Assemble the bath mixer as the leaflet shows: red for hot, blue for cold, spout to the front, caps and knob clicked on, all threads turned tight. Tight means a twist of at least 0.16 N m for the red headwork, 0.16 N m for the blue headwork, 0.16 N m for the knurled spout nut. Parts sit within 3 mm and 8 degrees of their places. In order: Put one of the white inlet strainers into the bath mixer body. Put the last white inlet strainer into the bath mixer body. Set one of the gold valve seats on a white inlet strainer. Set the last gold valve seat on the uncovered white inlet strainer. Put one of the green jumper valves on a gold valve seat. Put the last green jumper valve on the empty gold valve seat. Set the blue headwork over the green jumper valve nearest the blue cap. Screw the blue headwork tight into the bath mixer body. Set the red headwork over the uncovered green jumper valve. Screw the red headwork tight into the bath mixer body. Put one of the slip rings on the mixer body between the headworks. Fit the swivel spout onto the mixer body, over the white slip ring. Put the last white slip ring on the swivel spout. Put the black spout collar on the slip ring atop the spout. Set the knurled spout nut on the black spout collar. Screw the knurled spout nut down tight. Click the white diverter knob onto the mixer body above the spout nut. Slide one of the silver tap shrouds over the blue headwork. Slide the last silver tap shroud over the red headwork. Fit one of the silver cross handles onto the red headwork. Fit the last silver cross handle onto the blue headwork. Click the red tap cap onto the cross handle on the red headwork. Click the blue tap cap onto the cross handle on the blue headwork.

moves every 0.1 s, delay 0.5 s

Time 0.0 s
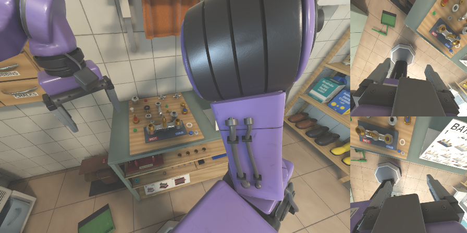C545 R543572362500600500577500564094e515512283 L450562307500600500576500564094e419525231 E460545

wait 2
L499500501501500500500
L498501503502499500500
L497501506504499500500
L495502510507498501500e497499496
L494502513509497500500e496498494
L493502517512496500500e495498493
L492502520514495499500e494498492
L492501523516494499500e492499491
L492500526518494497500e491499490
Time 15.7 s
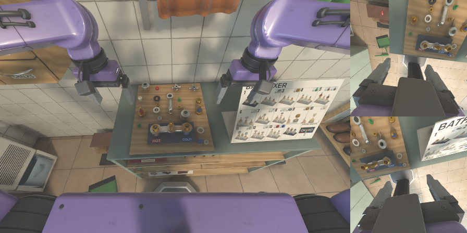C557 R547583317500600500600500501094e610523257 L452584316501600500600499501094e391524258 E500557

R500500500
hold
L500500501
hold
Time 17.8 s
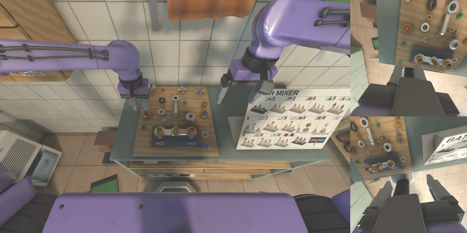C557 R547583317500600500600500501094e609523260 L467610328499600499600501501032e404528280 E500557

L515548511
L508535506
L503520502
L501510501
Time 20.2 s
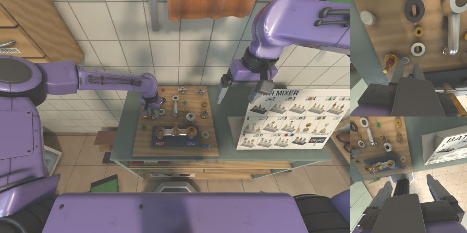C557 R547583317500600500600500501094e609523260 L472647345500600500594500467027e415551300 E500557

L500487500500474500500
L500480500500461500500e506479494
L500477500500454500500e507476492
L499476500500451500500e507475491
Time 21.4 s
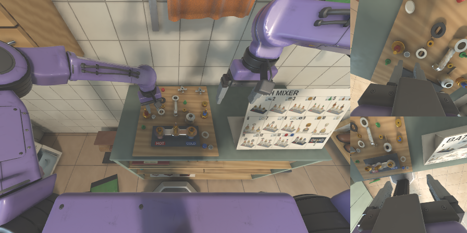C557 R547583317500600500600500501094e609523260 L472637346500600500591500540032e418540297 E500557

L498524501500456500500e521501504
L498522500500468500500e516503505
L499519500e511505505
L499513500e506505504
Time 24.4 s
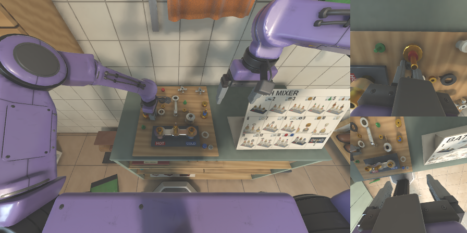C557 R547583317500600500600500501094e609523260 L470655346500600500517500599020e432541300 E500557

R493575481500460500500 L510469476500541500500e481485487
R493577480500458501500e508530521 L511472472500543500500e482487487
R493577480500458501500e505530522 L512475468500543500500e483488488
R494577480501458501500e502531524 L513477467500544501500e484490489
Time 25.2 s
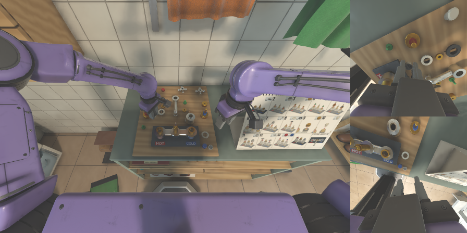C557 R545613310501600499585500552032e616537270 L473641339500600500560500580020e425534295 E500557

R499537495 L514484465499541501500e489498494
R500522498501494500500 L511490472500532500500
L508498480500521500500
hold
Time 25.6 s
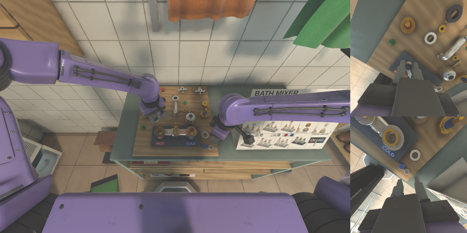C557 R543636304500600500557500582032e616547277 L477635329500600501589500545020e420531292 E500557

L502503494
hold
hold
hold
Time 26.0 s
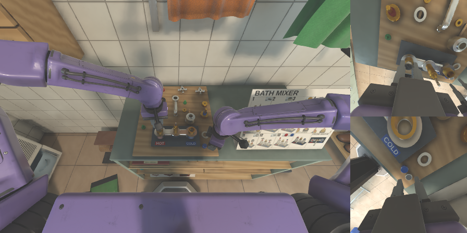C557 R543647303500600500542500591032e615553283 L481630319500600500600500507020e417530290 E500557

hold
hold
hold
hold
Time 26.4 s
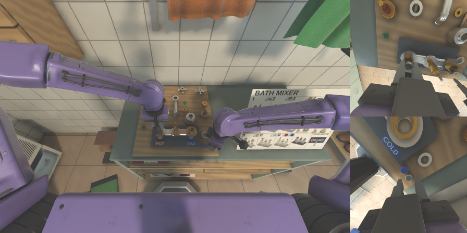C557 R543648303500600500542500591032e615554283 L482631317500600500600500501020e416530290 E500557

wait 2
R500509500 L500506501
R500517500 L500511501
R500521500 L500515501
R500520500 L500514500
L499511500
R500507500 L499508499
L500505499
R500501500
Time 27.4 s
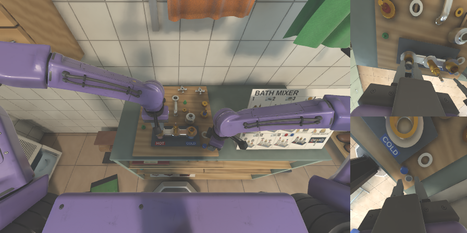C557 R543649303500600500542500591032e614555284 L482632318500600500600500501020e417531291 E500557

hold
R500500500500500500477
R500500500
hold
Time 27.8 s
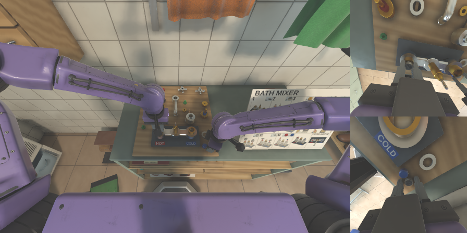C557 R543654303500600500542500591032e613556286 L481636317500600500600500501020e418532292 E500557

hold
hold
hold
L500500500500500500511
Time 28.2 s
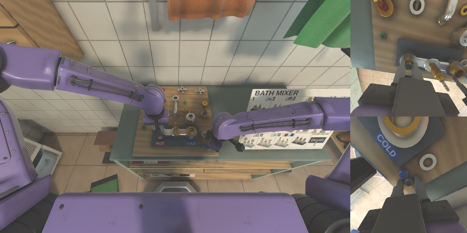C557 R543654303500600500542500591027e613557286 L482636317500600500600500501020e418532292 E500557

hold
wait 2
R500496500 L499496501
R500490500 L498490502
R499480501500507500500 L492483511e488499495
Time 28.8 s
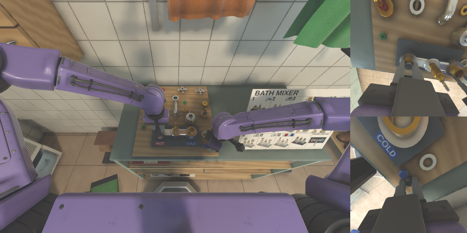C557 R543654303500600500542500591020e613557286 L482636317500600500600500501032e418532292 E500557

R496468502500518500500 L483477524e482502494
R490460506500529500500 L473475538e476505494
R483458510499536500500 L464475550e475508494
R476461515499539500500 L460476555e478510496
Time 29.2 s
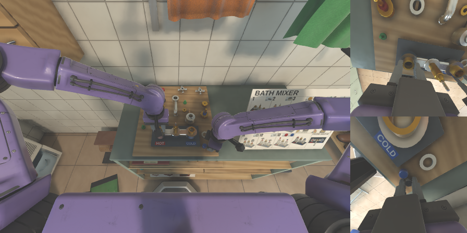C557 R543654303500600500542500591020e613557286 L482636317500600500600500501031e418532292 E500557

R469465519499540500500 L458477558e482511498
R465471523500541500500 L461479554e487510500
R461475524500541500500 L467482545500500501500e492509502
R460479525500540500500 L476487532
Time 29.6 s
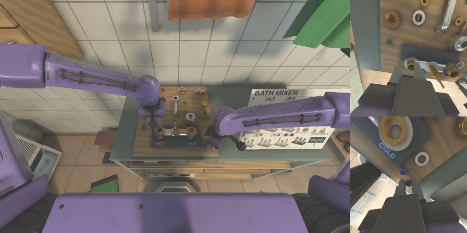C557 R541645304500600501557500582020e613552284 L477630324500600500600500501031e414532290 E500557

R460482525500539501500e457481516 L486492519
R466488521501532501500e463487513
R475496515501522501500
R485502509
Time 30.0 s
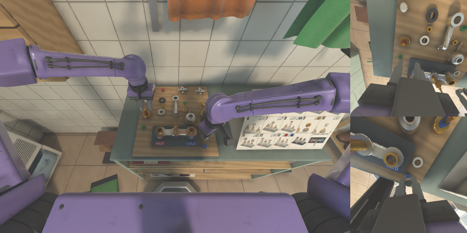C557 R533635309500600500585500552020e606543286 L465623341501600500600499501031e407535289 E500557

hold
hold
hold
hold
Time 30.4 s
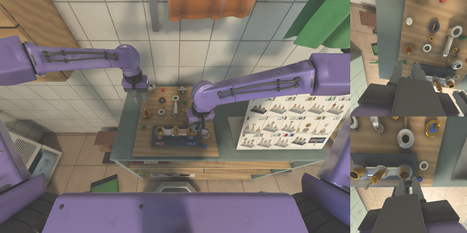C557 R522630316500600500599500516020e593536291 L460621347500600500600500501031e406537290 E500557

hold
hold
hold
hold
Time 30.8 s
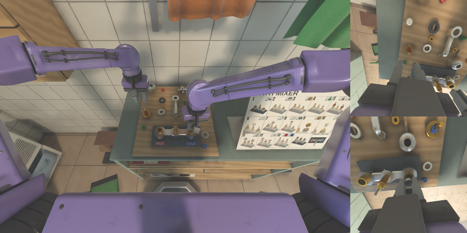C557 R519631318500600500600500510020e589536293 L460621347500600500600500501031e406537290 E500557

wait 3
R501506499
R501512499
R501516499
R501515499
R500512500
R500508500
R500505500
hold
hold
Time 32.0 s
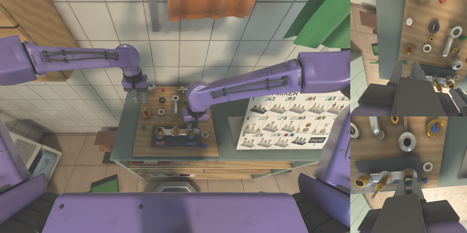C557 R519633318500600500600500510020e588537294 L460621347500600500600500501031e406537290 E500557

hold
hold
R500500500500500500511
hold
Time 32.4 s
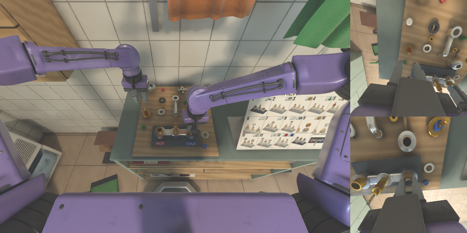C557 R519636318500600500600500510020e587538295 L460621347500600500600500501031e406537290 E500557

hold
hold
R500497501500498500500
R499492505500494500500
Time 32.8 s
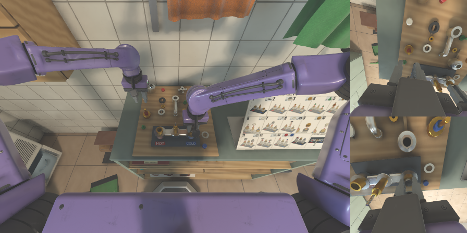C557 R519637318500600500600500510025e587538295 L460621347500600500600500501031e406537290 E500557

R497491516500485500500e502509504
R495496534500472500500e499520511
R493505549500460500500e495533519
R492513560500452500500e489540523
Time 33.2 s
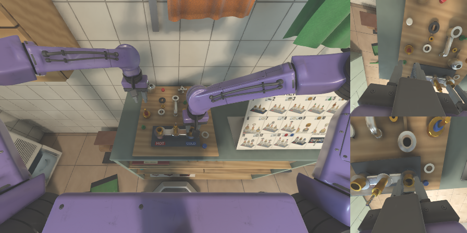C557 R519637318500600500600500510031e587538295 L460621347500600500600500501031e406537290 E500557

R491517565500448500500e484544524
R490519567500446500500e479546523
R490520565500447500500e475546521
R490521562501449500500e473545518
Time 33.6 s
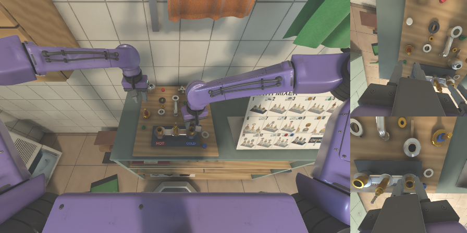C557 R518635323500600500597500526031e588540296 L460620347500600500600500501031e406537290 E500557

R493522551501459500500
R495521535501473500500
R498518519501486500500
hold
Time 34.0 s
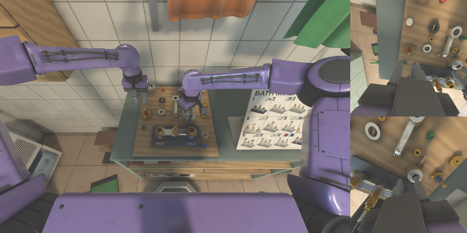C557 R515639342500600499570501571031e584552303 L460621347500600500600500501031e406537290 E500557

hold
hold
hold
hold
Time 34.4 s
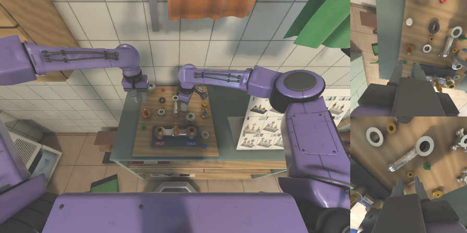C557 R513646356500600499536501593031e576564307 L460621347500600500600500501031e406537289 E500557

hold
hold
R500509499
R500517499
R500522499
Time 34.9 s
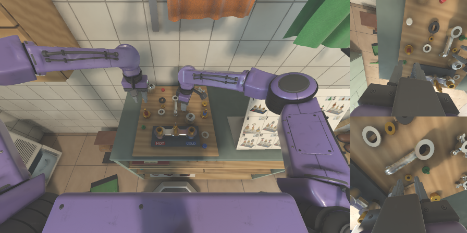C557 R513648358500600500534500594031e575566308 L460621347500600500600500501031e406537290 E500557

R500520500
R500514500
R500507500
hold
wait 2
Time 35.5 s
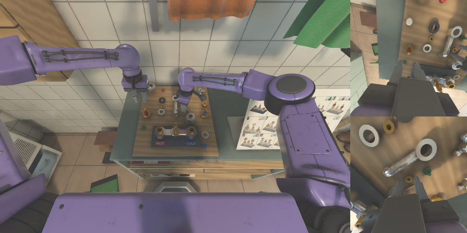C557 R513651358500600500534500594031e574568308 L460621347500600500600500501031e406537290 E500557

R500500500500500500478
hold
hold
hold
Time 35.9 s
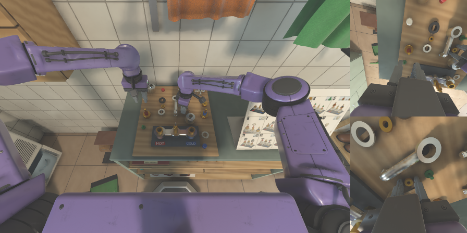C557 R513655358500600500534500594031e574569308 L460621347500600500600500501031e406537290 E500557

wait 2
R500492499500501500500
R500483498500505500500e506492498
R502470490500516500500
R503462479500528500500
R505461466500538500500
R507464455500543500500e523456485
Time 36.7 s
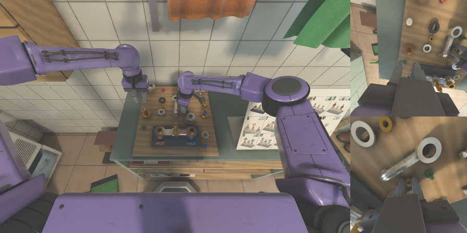C557 R513655358500600500534500594021e574569308 L460621347500600500600500501031e406537290 E500557

R508469448499546500500e524457482
R509473444499546500500e522458480
R509476442499547500500e519458478
R509477441499546500500e515459477
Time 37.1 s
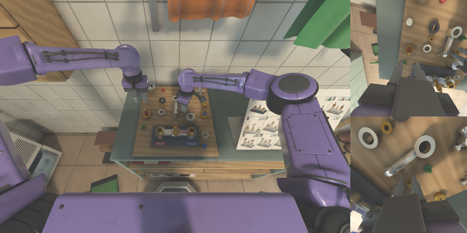C557 R513650356500600500541500591021e576565307 L460621347500600500600500501031e406537290 E500557

R509478442499546500500
R508481445499543500500
R507489456499533500500
R505498470499522500500
